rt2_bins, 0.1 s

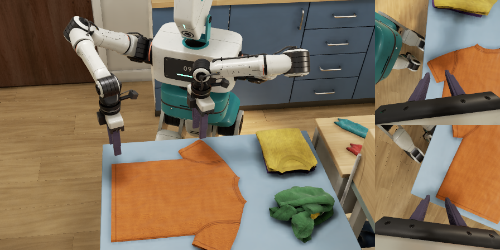R 488 -172 911, -1 0 -100, 78 62 -1, 49. L 331 90 921, 0 0 -100, 78 62 0, 49. Base. Camera 1548 369 2037, -73 -19 -66, -27 96 2

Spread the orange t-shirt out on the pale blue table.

0 133 129 119 128 128 116 165 127 126 117 128 128 116 165 128 128 128
